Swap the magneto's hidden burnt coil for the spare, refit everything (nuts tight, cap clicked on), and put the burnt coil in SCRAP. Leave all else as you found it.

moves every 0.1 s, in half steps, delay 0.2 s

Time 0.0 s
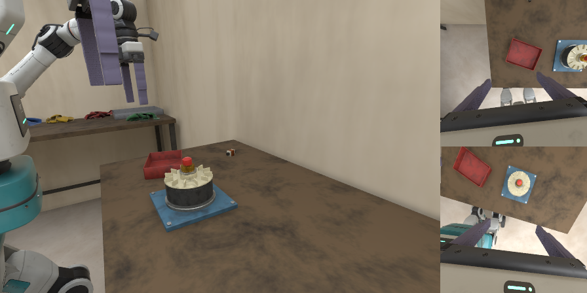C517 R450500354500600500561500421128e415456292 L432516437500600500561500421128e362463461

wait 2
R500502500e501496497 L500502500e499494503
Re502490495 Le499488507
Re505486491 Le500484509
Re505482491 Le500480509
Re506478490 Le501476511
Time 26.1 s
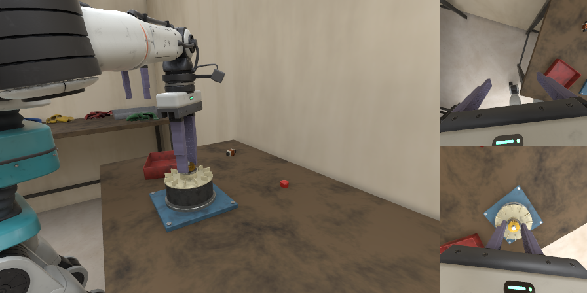C517 R480550375500600500462500407042e463491302 L413516492500600500578500438128e338449489

R500498500500602500460
R500500500500564500460
R500500500500524500460
hold
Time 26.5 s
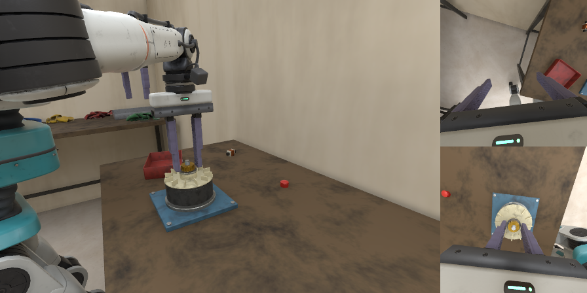C517 R480550375500600500407500463042e463491302 L413516492500600500578500438128e338449489

R500500500500500500490
R500500500500500500490
R500500500500500500490
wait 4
R500500500500454500500
R500500500500406500500
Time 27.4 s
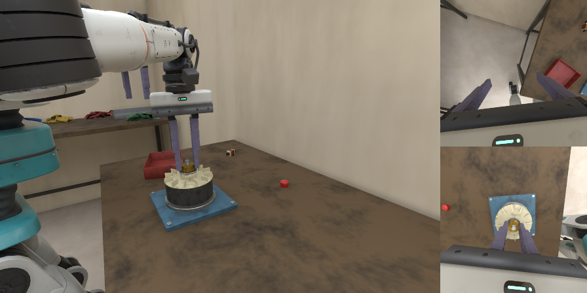C517 R480550375500600500404500473030e463491302 L413516492500600500578500438128e338449489

R500500500500390500500
R500500500500390500500
R500500500500390500500
R500500500500390500500e500504500
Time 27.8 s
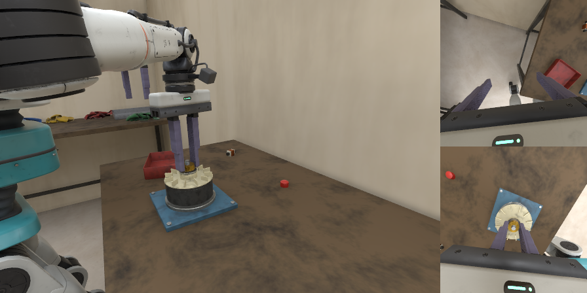C517 R480550375500600500425500434030e463491302 L413516492500600500578500438128e338449489

R500500500500392500500 Le500494496
R500500500500390500500e500502500
R500500500500390500500
R500500500500390500500
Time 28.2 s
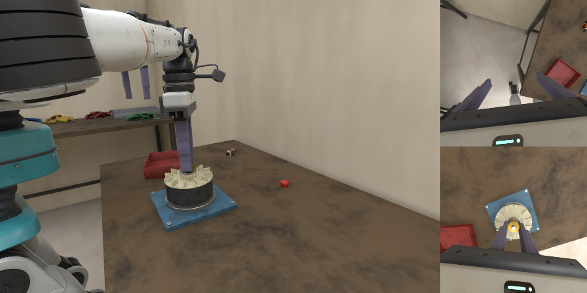C517 R480550375500600500508500400030e463491302 L413516493500600500578500438128e338448489

R500500500500390500500
R500500500500390500500
R500500500500390500500
R500500500500390500500e501506502 Le501500502
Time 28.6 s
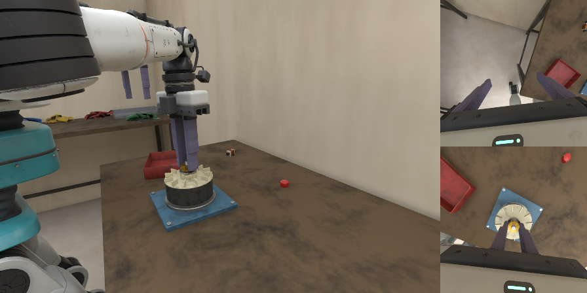C517 R480550375500600500580500439030e463491302 L413516492500600500578500438128e338448489

R500500500500390500500
R500500500500390500500
R500500500500390500500
R500500500500390500500
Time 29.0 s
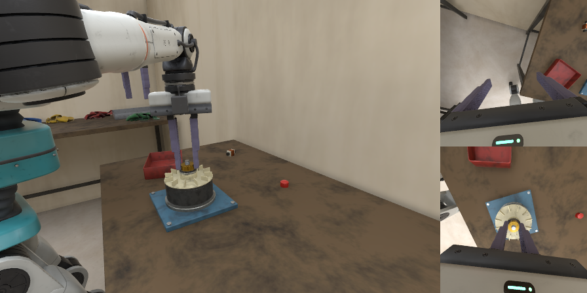C517 R480550375500600500598500518030e463492302 L413516492500600500578500438128e338448489

R500500500500390500500
R500500500500390500500
R500500500500390500500
R500500500500390500500e501506502 Le501500502
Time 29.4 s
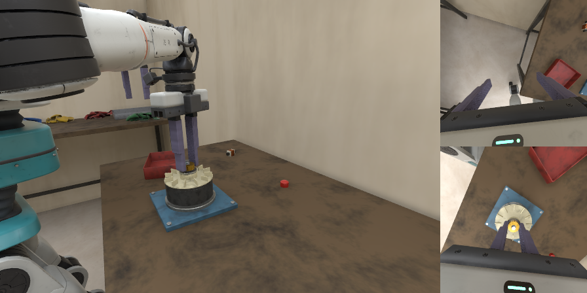C517 R480550375500600500552500585030e463491302 L413516492500600500578500438128e338448489

R500500500500390500500
R500500500500390500500
R500500500500390500500
R500500500500398500512
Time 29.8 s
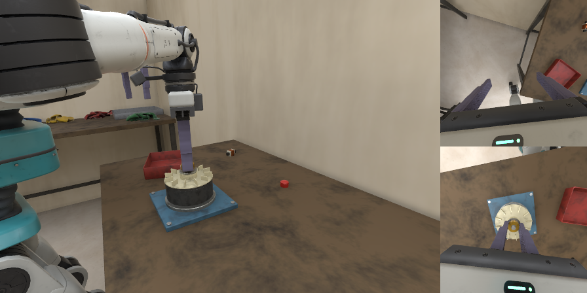C517 R480549375500600500472500596030e463492302 L413516492500600500578500438128e338448489

R500500500500438500500
R500500500500486500500
R500500500500544500500
R500500500500588500500
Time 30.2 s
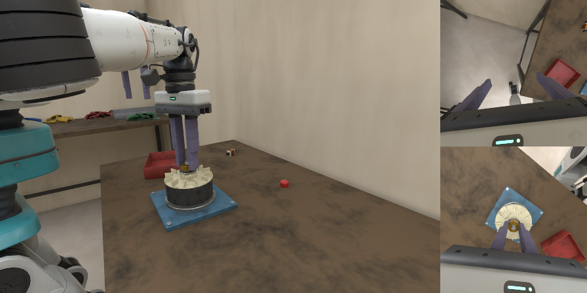C517 R480549375500600500418500557033e463491302 L413516492500600500578500438128e338448489

R500500500500606500500
R500500500500610500500e498504501
R500500500500610500500
R500500500500610500500
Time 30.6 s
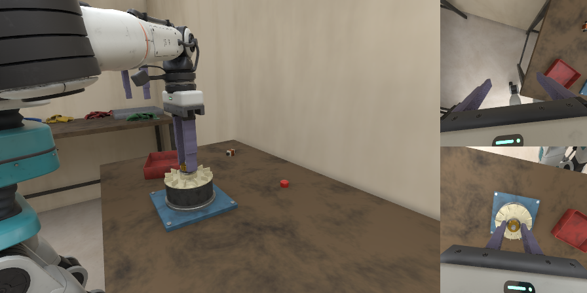C517 R480549375500600500458500591042e463491302 L413516492500600500578500438128e338448489

R500500500500610500500
R500500500500610500500
R502500499498610501500
R500500500498608501500e502506504 Le501500502
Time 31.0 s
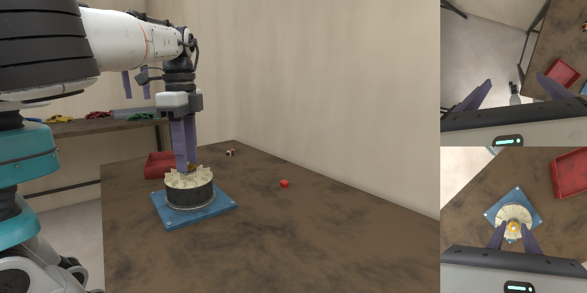C517 R480549375500600500540500592042e463491302 L413516492500600500578500438128e338449489

R500500500500608500500
R501500502500610500500
R500502500500610500500
R500500500500610500500
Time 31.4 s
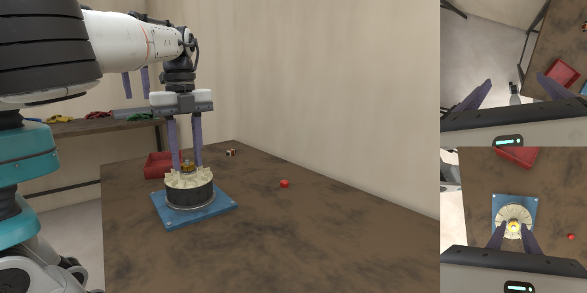C517 R480549375500600500594500533042e463492302 L413516492500600500578500438128e338449489

R499500498500610500500
R500500500500610500500
R500500500500608500500
R500500500500608500500e501506502 Le500498500
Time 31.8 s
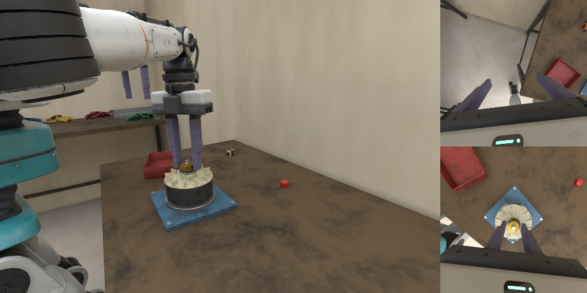C517 R480550375500600500588500452042e463491302 L413516492500600500578500438128e338449489

R500500500501610502500
R501498502500610500500
R500500500500610500500
R498500501500608500500
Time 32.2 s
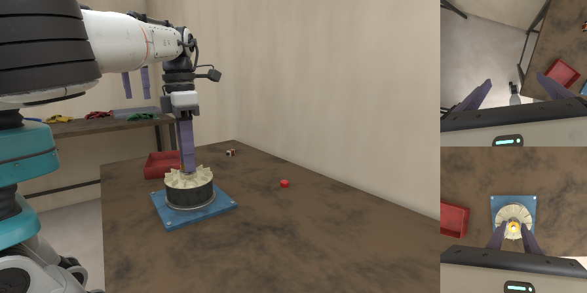C517 R480549375500600500524500403042e463492302 L413516492500600500578500438128e338448489

R500500500500608500500
R500500500500610500500
R500500500500610500500
R500500500500602500460
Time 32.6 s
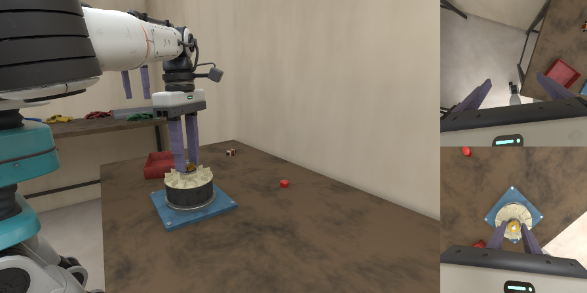C517 R480549375500600500445500417042e463491302 L413516492500600500578500438128e338448489

R500500500502564499460e499504498
R500500500502524499460
R500500500500504500462
hold
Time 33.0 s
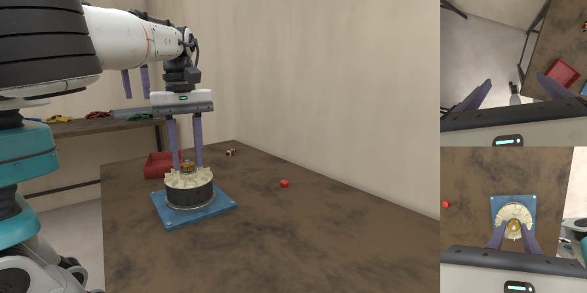C517 R480549375500600500404500471038e463491302 L413516492500600500578500438128e338449489

hold
hold
hold
R500498500500454500500
R500498500500408500500
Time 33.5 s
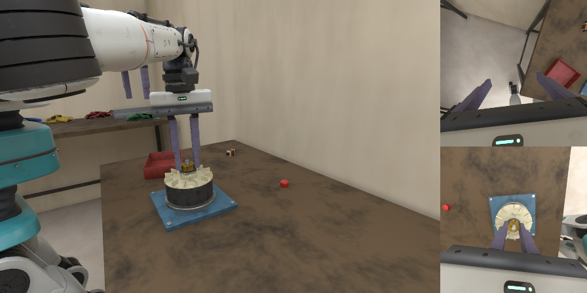C517 R480550375500600500404500473030e463491302 L413516492500600500578500438128e338449489

R500498500500392500500
R500498500500390500500
R500498500500390500500
R500498500500390500500e501506502 Le501500502
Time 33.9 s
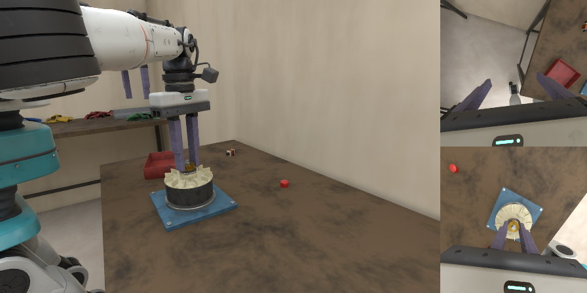C517 R480550375500600500440500420030e463491302 L413516492500600500578500438128e338449489

R500498500500390500500
R500498500500390500500
R500498500500390500500
R500498500500390500500
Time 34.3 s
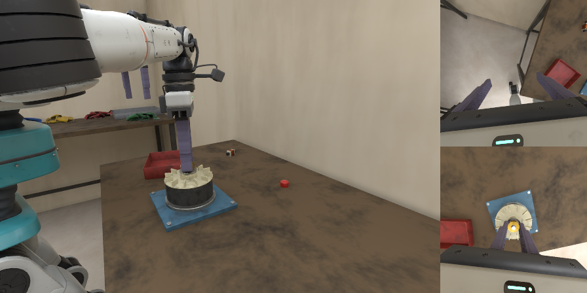C517 R480549375500600500519500402030e463491302 L413516492500600500578500438128e338449489

R500498500500390500500
R500498500500390500500
R500498500500390500500
R500498500500390500500e501506502 Le501500502
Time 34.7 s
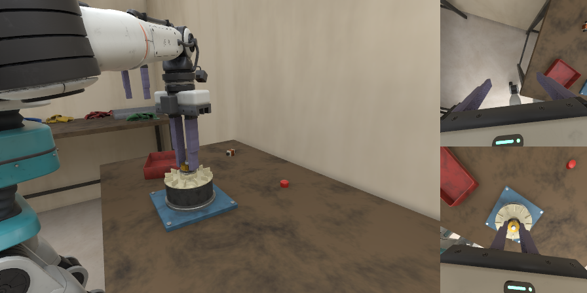C517 R480549375500600500585500448030e463491302 L413516492500600500578500438128e338449489

R500498500500390500500 Le500492496
R500498500500390500500
R500498500500390500500
R500498500500390500500
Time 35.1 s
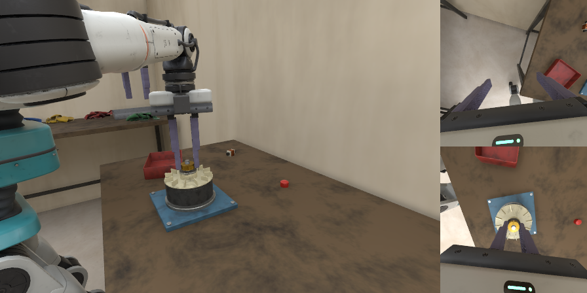C517 R480549375500600500596500528030e463492302 L413516493500600500578500438128e338448489

R500498500500390500500
R500498500500390500500
R500498500500390500500
R500498500500390500500
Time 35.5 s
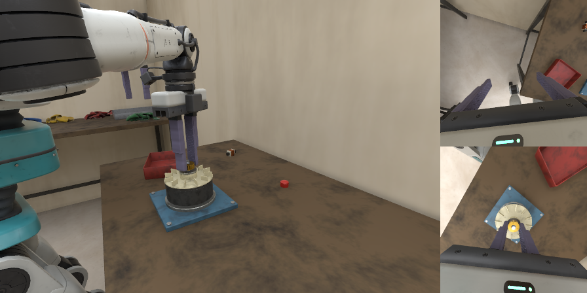C517 R480549375500600500544500590030e463491302 L413516492500600500578500438128e338448489

R500498500500390500500
R500498500500390500500e500506500
R500498500500390500500
R500498500500398500512
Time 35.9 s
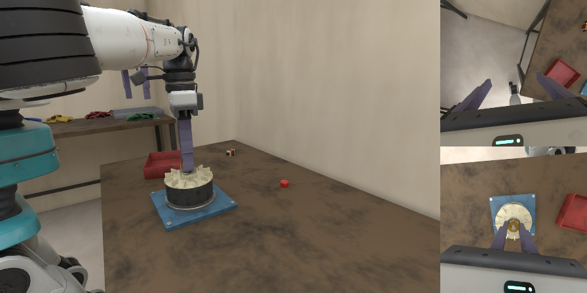C517 R480549375500600500463500593030e463491302 L413516492500600500578500438128e338448489

R500498500500438500500
R500498500500486500500
R500500500500544500500
R500502500500588500500
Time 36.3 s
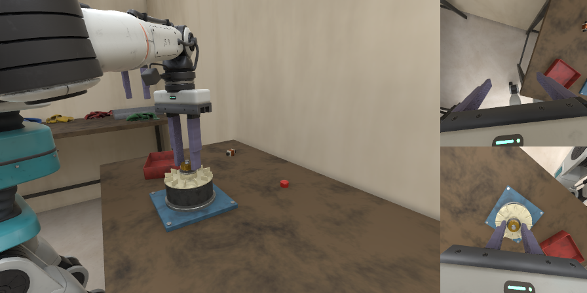C517 R480549375500600500418500557042e463491302 L413516492500600500578500438128e338448488

R500502500500606500500
R500500500500610500500
R500500500500610500500
R500500500500610500500e500506500 Le501500502
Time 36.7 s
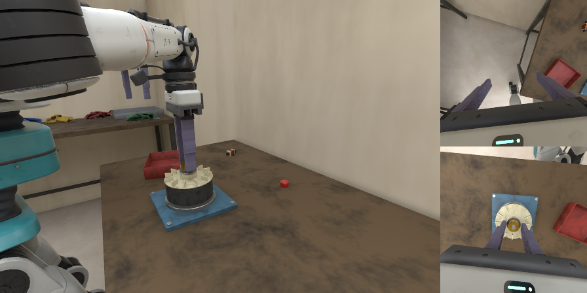C517 R480549375500600500468500595042e463491302 L413516492500600500578500438128e338448488

R500500500500610500500
R500500500500610500500
R499500498500608500500
R500498500500608500500
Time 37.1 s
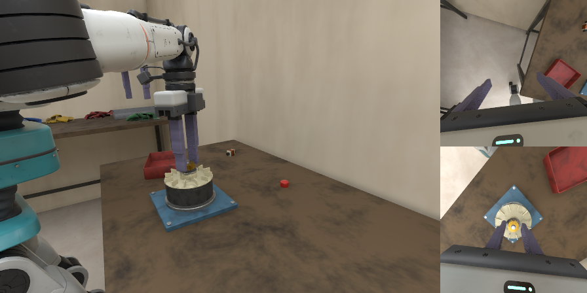C517 R480549375500600500540500592042e463492302 L413516492500600500578500438128e338448489

R500500500500610500500
R500500500500610500500
R500500500500610500500
R500500500500610500500e501506502 Le501500502
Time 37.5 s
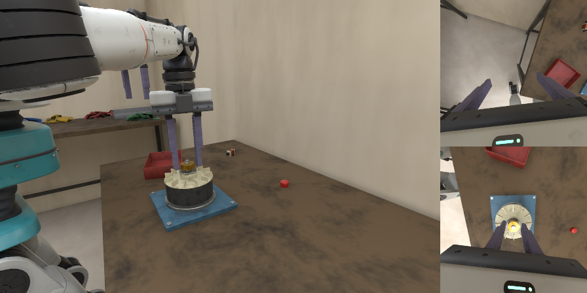C517 R480549375500600500597500522042e463491302 L413516492500600500578500438128e338448489

R500500500500608500500
R500500500500608500500
R498502501501610502500
R500500500501610502500
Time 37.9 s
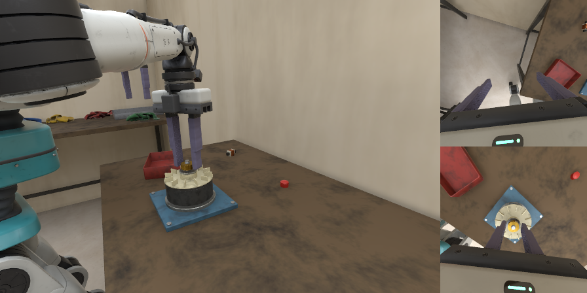C517 R480549375501600500582500443042e463492302 L413516492500600500578500438128e338448489

R500500500500610500500
R500500500500610500500
R500500500500608500500
R500500500500610500500
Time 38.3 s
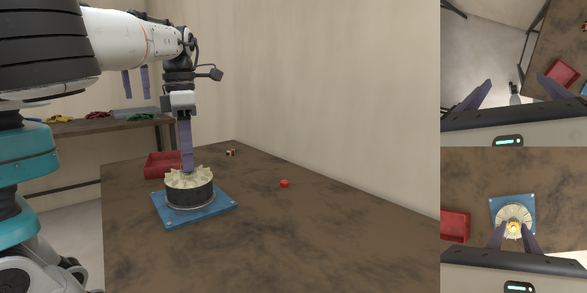C517 R480549375500600500513500401042e463491302 L413516492500600500578500438128e338448489

R500500500500610500500e501506502 Le501500502
R500500500500608500500
R501498502500608500500
R500500500500602500460
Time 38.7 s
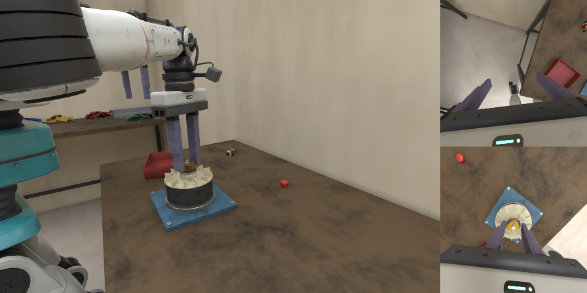C517 R480549375500600500436500423042e463491302 L413516492500600500578500438128e338448489

R500500500500566500460
R500500500500524500460
R500500500502504499469
hold
